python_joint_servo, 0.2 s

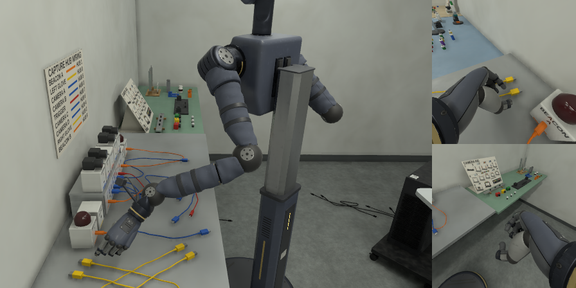R joints -46 13 52 137 71 -67 9, 264 -371 241, 19 49 -85, 93 -37 0, 17, tips 17 24 106, 17 69 108, 6 43 74, -10 40 66, -21 39 60. L joints -44 13 46 93 -8 -35 118, 106 688 58, 53 30 -79, 50 -87 0, 16, tips 15 -25 124, 15 -69 125, 6 -43 74, -10 -40 66, -22 -39 59. Torso joints 909. Base. Camera -666 1125 776, 57 -72 -40, -77 -64 5
right.servo_j([-0.802, 0.227, 0.900, 2.390, 1.231, -1.171, 0.153])
right.gripper.move(0.017)
right.move_thumb(0.017, 0.024, 0.106)
right.move_index(0.017, 0.069, 0.108)
right.move_middle(0.006, 0.043, 0.074)
right.move_ring(-0.010, 0.040, 0.066)
right.move_little(-0.021, 0.039, 0.060)
left.servo_j([-0.771, 0.229, 0.803, 1.617, -0.133, -0.612, 2.055])
left.gripper.move(0.016)
left.move_thumb(0.015, -0.025, 0.124)
left.move_index(0.015, -0.069, 0.125)
left.move_middle(0.006, -0.043, 0.074)
left.move_ring(-0.010, -0.040, 0.066)
left.move_little(-0.022, -0.039, 0.059)
torso.move(0.909)
base.move(0.000, 0.000, 0.000)

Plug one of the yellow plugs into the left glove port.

right.servo_j([-0.802, 0.228, 0.901, 2.389, 1.232, -1.171, 0.152])
right.move_thumb(0.016, 0.024, 0.106)
right.move_index(0.016, 0.070, 0.108)
right.move_middle(0.007, 0.043, 0.074)
right.move_ring(-0.010, 0.041, 0.066)
right.move_little(-0.021, 0.039, 0.059)
left.servo_j([-0.767, 0.251, 0.821, 1.549, -0.111, -0.561, 2.039])
left.move_ring(-0.010, -0.040, 0.065)
left.move_little(-0.021, -0.039, 0.059)
